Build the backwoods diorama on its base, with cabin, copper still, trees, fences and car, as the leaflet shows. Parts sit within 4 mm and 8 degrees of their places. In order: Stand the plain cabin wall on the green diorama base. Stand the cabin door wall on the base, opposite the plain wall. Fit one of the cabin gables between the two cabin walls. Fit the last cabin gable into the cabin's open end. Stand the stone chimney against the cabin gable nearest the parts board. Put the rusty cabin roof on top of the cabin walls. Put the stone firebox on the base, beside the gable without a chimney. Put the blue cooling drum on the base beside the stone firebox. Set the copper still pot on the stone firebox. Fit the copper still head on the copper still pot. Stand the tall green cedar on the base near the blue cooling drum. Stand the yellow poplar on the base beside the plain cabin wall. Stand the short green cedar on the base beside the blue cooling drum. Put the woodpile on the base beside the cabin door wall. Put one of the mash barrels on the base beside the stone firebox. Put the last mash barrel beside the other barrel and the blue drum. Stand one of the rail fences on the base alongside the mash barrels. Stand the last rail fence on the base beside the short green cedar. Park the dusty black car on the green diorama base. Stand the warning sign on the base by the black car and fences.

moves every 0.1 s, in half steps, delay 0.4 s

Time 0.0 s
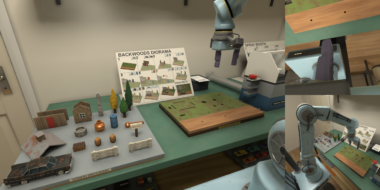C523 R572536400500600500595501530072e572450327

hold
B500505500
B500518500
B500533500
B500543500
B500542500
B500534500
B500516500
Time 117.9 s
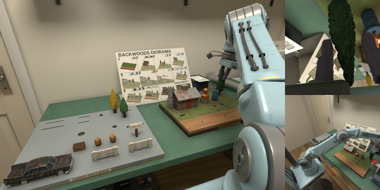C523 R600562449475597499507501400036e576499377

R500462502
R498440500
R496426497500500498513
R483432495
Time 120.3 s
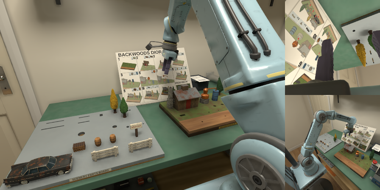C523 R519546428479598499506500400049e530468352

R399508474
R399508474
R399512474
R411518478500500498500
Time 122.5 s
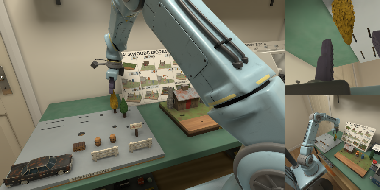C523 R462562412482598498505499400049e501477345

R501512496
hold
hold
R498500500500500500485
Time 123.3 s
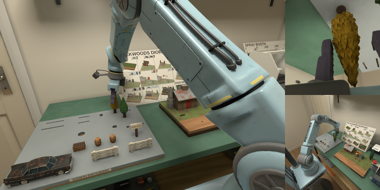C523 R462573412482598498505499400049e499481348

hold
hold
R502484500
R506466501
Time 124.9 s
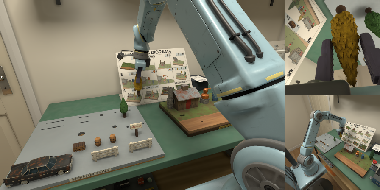C523 R493553420482598499506500400034e517470348

R598480528
R602488531500498498500
R604494531
R604498529
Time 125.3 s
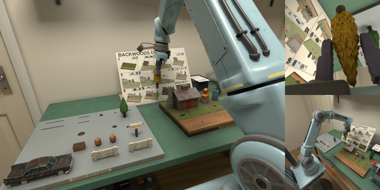C523 R516546427482598499506500400034e528468351

R597506525
R591516524
R569540520
R548562516
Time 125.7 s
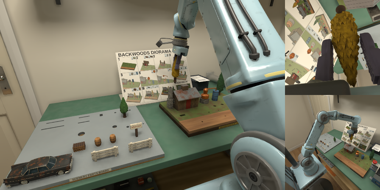C523 R538542433482598499507500400034e538470356

R529578510
R517580505
R508566502
R502544500
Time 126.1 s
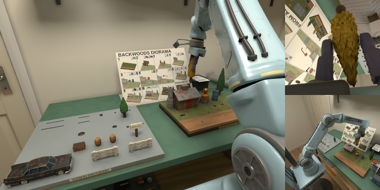C523 R557547439482598499507500400034e547475363

R500520498
hold
hold
hold
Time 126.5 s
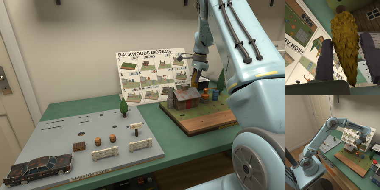C523 R562563440482598499507500400034e549481369

hold
R502504500
R502510500
R500512500
R500508500
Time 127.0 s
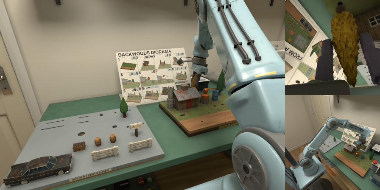C523 R562566440482598499507500400034e549482369

hold
R500504500
R500506500
R500506500
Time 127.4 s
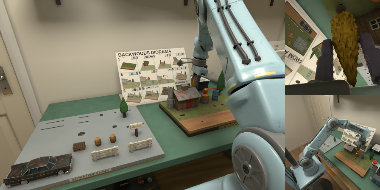C523 R562568440482598499506500400034e549483370

hold
hold
R500506500
R500510500500500502510
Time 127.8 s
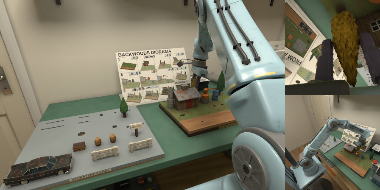C523 R562569440483598499507500400034e549483370

R500508500500500502508
hold
hold
hold
R500496502
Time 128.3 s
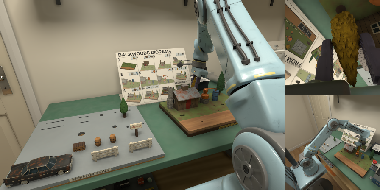C523 R562570440482598499507500400036e549484371

R499492504
R499478504
R500462502
R500440500
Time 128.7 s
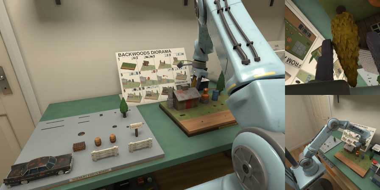C523 R562570440482598499507500400042e549484371

R496426497500500498507
R483428493
R464448485
R442468476500500498500
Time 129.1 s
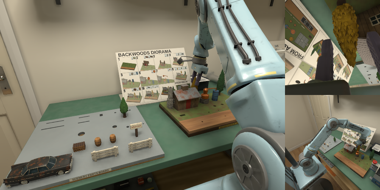C523 R562564440482598499507500400042e549482370

R422484464
R412498462499500496500
R408506461499500496500
R406510459501500496500
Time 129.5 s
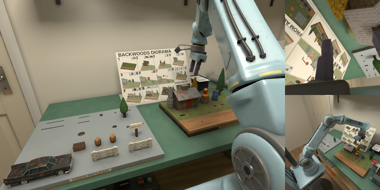C523 R556550438483598499506500400049e547476364

R406510459501500496500
R404510458499502496500
R406510459
R404512458501500496500
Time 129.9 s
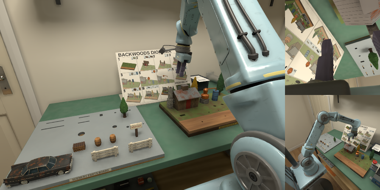C523 R537550429486599499506500400049e537470356

R406512459501500496500
R404512458499500496500
R406512459
R404514458501500496500
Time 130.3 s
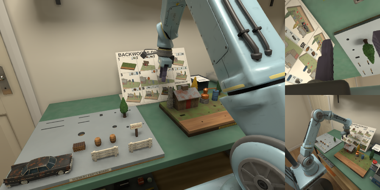C523 R516552420488599499505500400049e526467348

R406516459501500496500
R414522462
R427526469498502498500
R451526478
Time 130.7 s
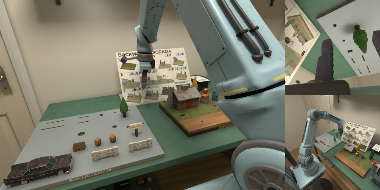C523 R495555411492600499505500400049e516466341

R472524488
R489514496
hold
hold
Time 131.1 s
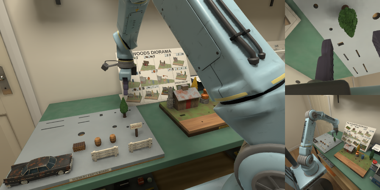C523 R477560403494600499504499400049e506469337

hold
hold
hold
R500508500
R500518498
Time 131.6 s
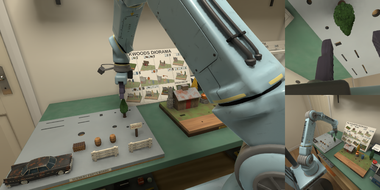C523 R475563402494600499504499400049e504470337

R500526498
R500530500
R500534500
R500536500
R498534498
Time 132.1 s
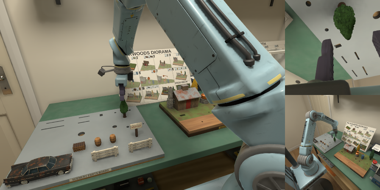C523 R475565402494600499504499400049e503471338

R501532496
R501524496
R500510498
hold
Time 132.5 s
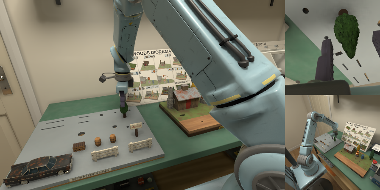C523 R475573402494600499504499400049e501473340

hold
R500500500502500500484
hold
hold
